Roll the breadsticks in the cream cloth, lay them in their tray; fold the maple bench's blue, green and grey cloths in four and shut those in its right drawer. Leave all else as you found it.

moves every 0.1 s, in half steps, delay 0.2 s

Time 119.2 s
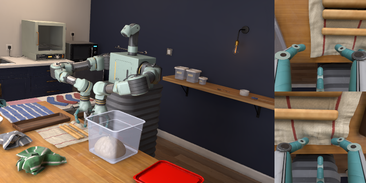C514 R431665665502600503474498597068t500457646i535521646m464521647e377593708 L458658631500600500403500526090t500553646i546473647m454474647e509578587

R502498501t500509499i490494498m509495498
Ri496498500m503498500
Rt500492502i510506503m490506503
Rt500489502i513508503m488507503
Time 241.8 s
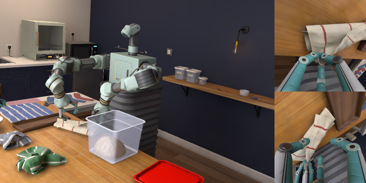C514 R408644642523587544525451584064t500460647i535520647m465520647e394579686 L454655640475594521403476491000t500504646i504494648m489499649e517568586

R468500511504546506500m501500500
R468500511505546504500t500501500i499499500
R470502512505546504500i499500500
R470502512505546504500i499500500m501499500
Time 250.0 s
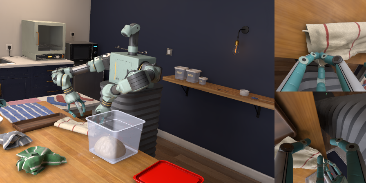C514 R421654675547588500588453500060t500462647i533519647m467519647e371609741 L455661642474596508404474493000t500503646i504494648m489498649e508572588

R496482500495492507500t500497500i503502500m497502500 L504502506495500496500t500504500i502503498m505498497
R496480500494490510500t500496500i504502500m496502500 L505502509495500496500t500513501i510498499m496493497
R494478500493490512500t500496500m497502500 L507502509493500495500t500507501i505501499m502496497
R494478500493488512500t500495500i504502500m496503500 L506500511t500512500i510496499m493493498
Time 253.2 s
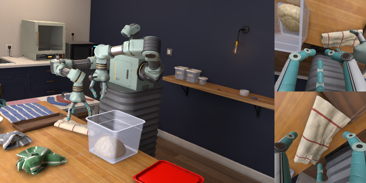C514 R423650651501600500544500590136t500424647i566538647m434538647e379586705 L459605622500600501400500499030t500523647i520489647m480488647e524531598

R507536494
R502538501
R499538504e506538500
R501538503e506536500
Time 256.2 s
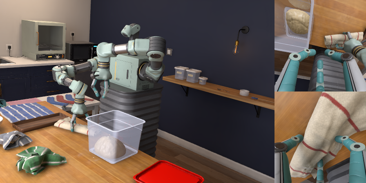C514 R425665647500600500541500591088t500443647i543525647m457525647e382596703 L461603618500600501400500499030t500523647i520489647m480488647e527531598

Rt500508500i489494500m510494500
Rt500511500i495497500m505497500
Rt500500499i495496500m505497500
Rt500502500i496496499m504497499
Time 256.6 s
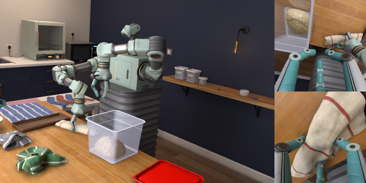C514 R425665647500600500541500591070t500449647i533520647m467520647e382596703 L461603618500600501400500499030t500523647i520489647m480488647e527531598

Rt500506499i492493497m508494497
Rt500509500i490493497m509493497
Rt500509499
Ri493494498
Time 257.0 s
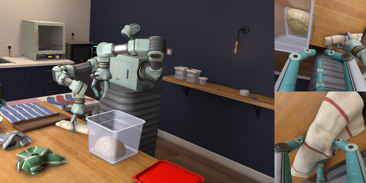C514 R425665647500600500541500591066t500448647i530519647m470519646e382596703 L461603618500600501400500499030t500523647i520489647m480488647e527531598

Rt500510499m506494498
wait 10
R501496503
R501492503
R501488503
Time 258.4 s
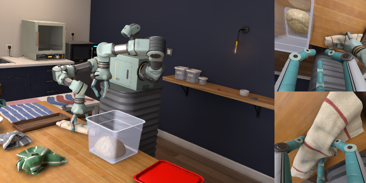C514 R425664647500600500541500591062t500448646i527519646m473519646e382596703 L461603618500600501400500499030t500523647i520489647m480488647e527531598

R501484503i495494498
R499480502
R499476502
R499472502500498500500 L500498504
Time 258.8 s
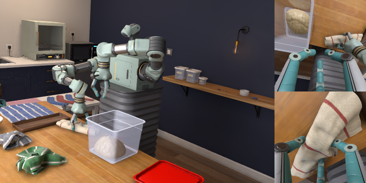C514 R425663647500600500541500591062t500448646i527518646m473519646e382595702 L461603618500600501400500499030t500523647i520489647m480488647e527531598

R498466499
R496460499500496500500
R495454496500496500500
R495450496500494500500
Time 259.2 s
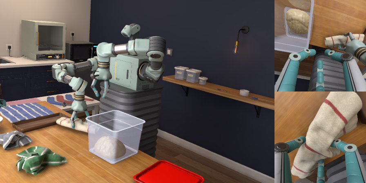C514 R425658647500600500540500592062t500448646i527518646m473519646e382592702 L461603618500600501400500499030t500523647i520489647m480488647e527531598

R493450495500494500500
R494458498500494500500
R494464498
hold
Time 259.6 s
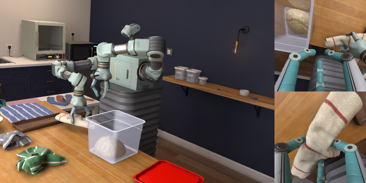C514 R424651646500600501537500593062t500448646i527518646m473519646e381586702 L461603618500600501400500499030t500523647i520489647m480488647e527531598

hold
hold
R501496503
hold
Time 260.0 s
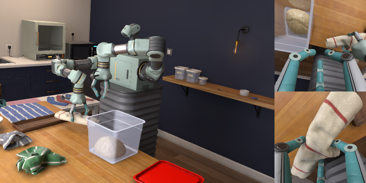C514 R423648646500600501536499593062t500448646i527518646m473519646e381584702 L461603618500600501400500499030t500523647i520489647m480488647e527531598

hold
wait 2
R496498500498492499500
R488498497498482499500
R480498492500472500500
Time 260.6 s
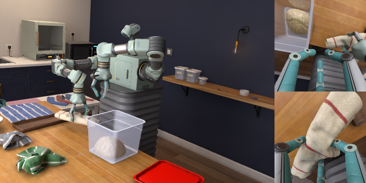C514 R423648646500600501536499593062t500448646i527518646m473519646e381584702 L461603618500600501400500499030t500523647i520489647m480488647e527531598

R474496490500466500500
R468496487500460500500
R465496486500454500500
R461498485497452501500
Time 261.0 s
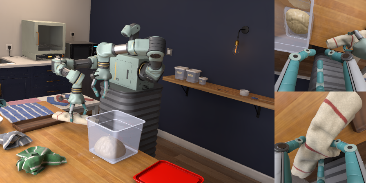C514 R420648644500600501522499598062t500448646i527518646m473519646e381582702 L461603618500600501400500499030t500523647i520489647m480488647e527531598

R461498485497450501500
R458498486497450501500
R458496486500452500500
R458498487500454500500
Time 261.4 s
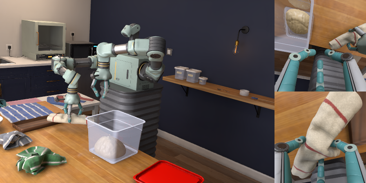C514 R414649641500600500495500600062t500448646i527518646m473519646e380580702 L461603618500600501400500499030t500523647i520489647m480488647e527531598

R459502488500454500500
R457504489500454500500
R452506490500452500500
R450508491500452500500
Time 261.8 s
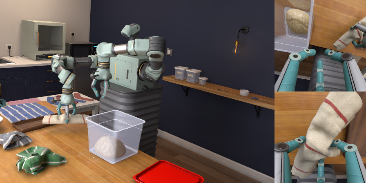C514 R407649638500600500469500595062t500448646i527518646m473519646e380578702 L461603618500600501400500499030t500523647i520489647m480488647e527531598

R447510492498452499500
R448512496498456499500
R449512499497460501500
R454512503499466502500
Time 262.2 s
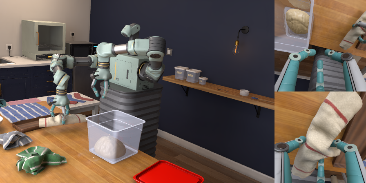C514 R399651636500600501445500584061t500448646i527518646m473519646e380577703 L461603618500600501400500499030t500523647i520489647m480488647e527531598

R457512506499472502500
R458510509500480500500
R460510514500486500500
R461510517500490500500
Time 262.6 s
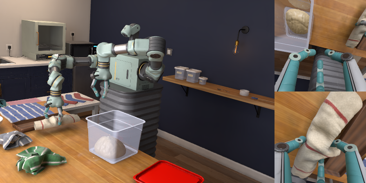C514 R391653636500600500431500572061t500448646i527518646m473519646e379578704 L461603618500600501400500499030t500523647i520489647m480488647e527531598

R462510519500492500500
R465508523500494500500
R466504525500494500500
R469502529
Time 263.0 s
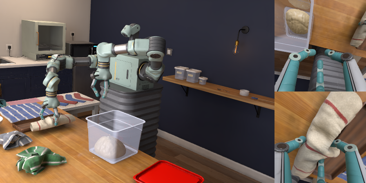C514 R385655638500600500426500568061t500448646i526518646m473519646e378579707 L461603618500600501400500499030t500523647i520489647m480488647e527531598

R470500531
R471498534
R471498536
R473498536
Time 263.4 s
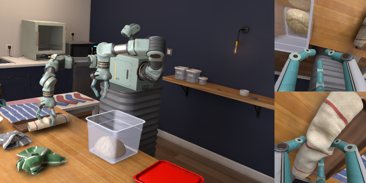C514 R379656642500600501425499566061t500448646i526518646m473519646e375579711 L461603618500600501400500499030t500523647i520489647m480488647e527531598

R473498536
R473498535
R474496533
R477498532
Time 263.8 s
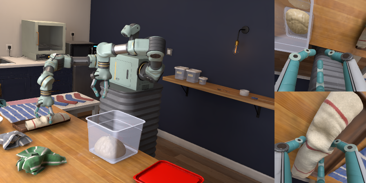C514 R374656648500600501425500566061t500448646i526518646m473519646e373579716 L461603618500600501400500499030t500523647i520489647m480488647e527531598

R477498530
R481500527
R482502525
R484506524
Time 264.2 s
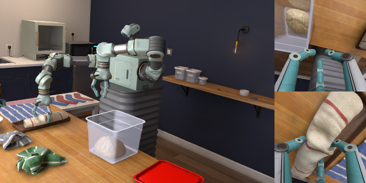C514 R370656652500600501425499566061t500448646i526518646m473519646e371578721 L461603618500600501400500499030t500523647i520489647m480488647e527531598

R485510522
R488512519
R490512515
R493512512
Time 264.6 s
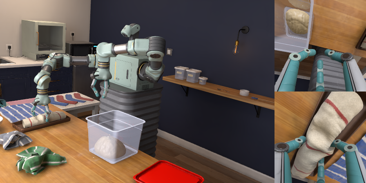C514 R367658656500600501425500566061t500448646i526518646m473519646e370579724 L461603618500600501400500499030t500523647i520489647m480488647e527531598

R494512509
R497512507
R498510506
R498508506
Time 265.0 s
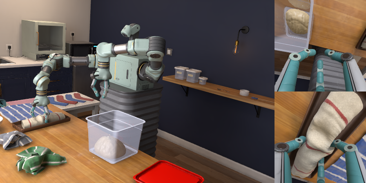C514 R366660657500600501425499566061t500448646i526518646m473519646e370581725 L461603618500600501400500499030t500523647i520489647m480488647e527531598

R499506504
hold
hold
hold
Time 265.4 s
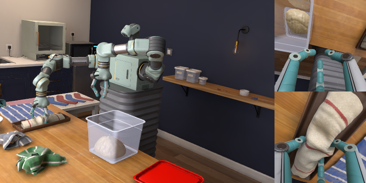C514 R365662658500600501425499566061t500448646i526518646m474519646e370582725 L461603618500600501400500499030t500523647i520489647m480488647e527531598

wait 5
R501500503
hold
R501502503t500509500i499496500m501496500
Rt500507500i507501501m493500501
Rt500506500i512504501m488504501
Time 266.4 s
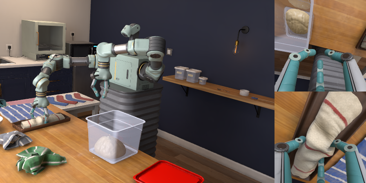C514 R365662658500600500425500566061t500448646i527518646m473519646e370582725 L461603618500600501400500499030t500523647i520489647m480488647e527531598

Ri513504500m487504500
Rt500506500i512503500m488503500
Rt500503500i511503500m489503500
Rt500499500i511504500m490503500
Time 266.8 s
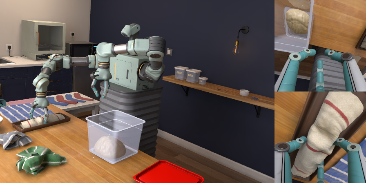C514 R365663658500600500425500566076t500452647i538523646m462524646e370582725 L461603618500600501400500499030t500523647i520489647m480488647e527531598

Ri509503499m492502499
Ri504502500m496501500
Rt500495500m499501500
R504498501t500495500
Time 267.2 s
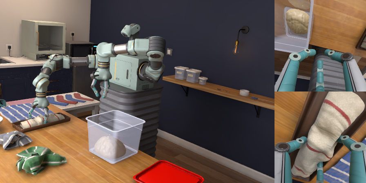C514 R365663658500600501425500566090t500451647i548527646m452526646e370582725 L461603618500600501400500499030t500523647i520489647m480488647e527531598

Ri499500500
Rt500498500m501500500
Rt500497500i500501500m499501500
R501496503
R501494503t500497500i502502500m498501500
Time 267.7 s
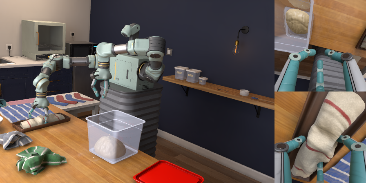C514 R365663658500600501425499566094t500445647i548527646m452528646e370582725 L461603618500600501400500499030t500523647i520489647m480488647e527531598

R501492503i502501500
R502490501t500497500i503502500m498502500
R502488501t500498500i502501500
R502486501t500498500i502501500m498501500
R501486503t500498500i502501500m497501500
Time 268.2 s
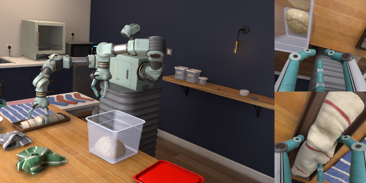C514 R365662658500600501425500566100t500442647i550529647m450529646e370581725 L461603618500600501400500499030t500523647i520489647m480488647e527531598

R501486503t500498500i502501500
R503486503t500497500i503502500m497502500
R504486501i502501500m498501500
R504484501t500496500i504502500m497502500
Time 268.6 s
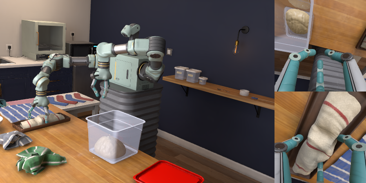C514 R365660658500600501425499566105t500439647i552530647m448530646e370580725 L461603618500600501400500499030t500523647i520489647m480488647e527531598

R502482501
R501474503
R501464503
R501452503
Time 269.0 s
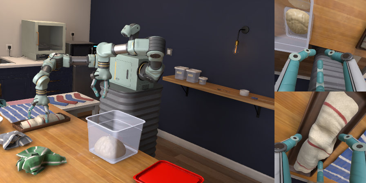C514 R365658658500600501425500566112t500435647i556532647m445532646e369579726 L461603618500600501400500499030t500523647i520489647m480488647e527531598

R502442501
R502436501
R504434501
R504442501 L502498501
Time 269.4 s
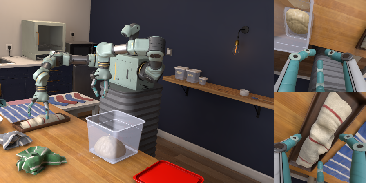C514 R365651658500600500425500566113t500435647i556532647m444532646e369574726 L461603618500600501400500499030t500523647i520489647m480488647e527531598

R503452503
R501468503
R501482503
hold
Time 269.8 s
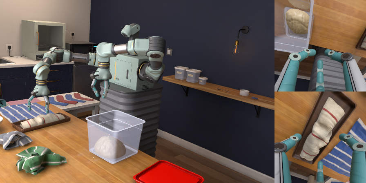C514 R365642658500600500425500566113t500435647i556532647m444532646e370569727 L461603618500600501400500499030t500523647i520489647m480488647e527531598

hold
hold
hold
hold
hold
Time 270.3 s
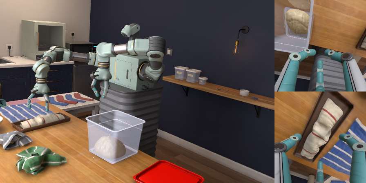C514 R365641658500600501425500566113t500435647i556532647m444532646e370568727 L461603618500600501400500499030t500523647i520489647m480488647e527531598

R504496501
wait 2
B500498499
R502498501 B499491497
B498480494
B496468491
B495458488
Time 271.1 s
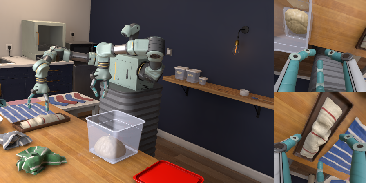C514 R363641660499600501425499567113t500435647i556532647m444532646e367568731 L459604620500600501400500500030t500523647i520489647m480488647e524531601

B494450485
B493444483
B492440481
B492438481
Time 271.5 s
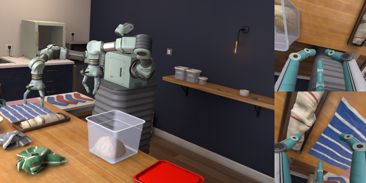C514 R347641684500600500428500570113t500435647i556532647m444532646e355569754 L440603640501600500400501504030t500523647i520489647m480488647e505531616

B492438481
B492440482
B492444483
B494450484
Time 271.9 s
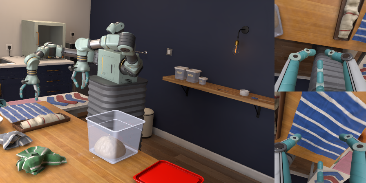C514 R330641714500600500432500574113t500435647i556532647m444532646e341568782 L420603665501600500400500510030t500523647i520489647m480488647e484531637

B495458487
B496468490
B497479494
B499491497
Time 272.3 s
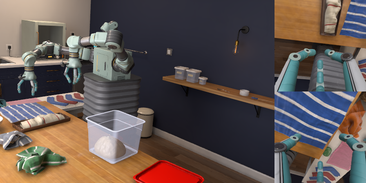C514 R318641737500600500435500576113t500435647i556532647m444532646e333568803 L406603684501600500401501514030t500523647i520489647m480488647e470531653

hold
hold
hold
hold
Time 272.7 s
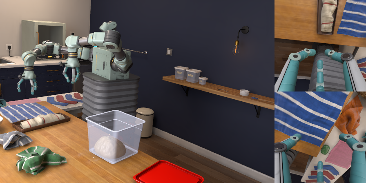C514 R317641738500600501436499577113t500435647i556532647m444532646e332568806 L406603684500600501401500514030t500523647i520489647m480488647e468531655

hold
hold
hold
hold
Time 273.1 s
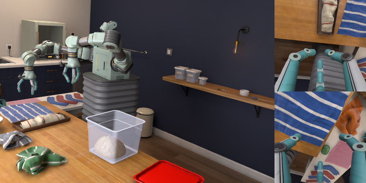C514 R317641738500600500436500577113t500435647i556532647m444532646e332568806 L405603685501600500401500514030t500523647i520489647m480488647e468531655

hold
R504500500500502500500t500504500i499499500m502499500 L491510505500502500500t500501500i501499500m499500500
R504502500500506500500t500508500i494496501m507496501 L476522512t500502500m498499500
R506504500501510498500t500505500i497499500m503498500 L458536520501504498500i501499500
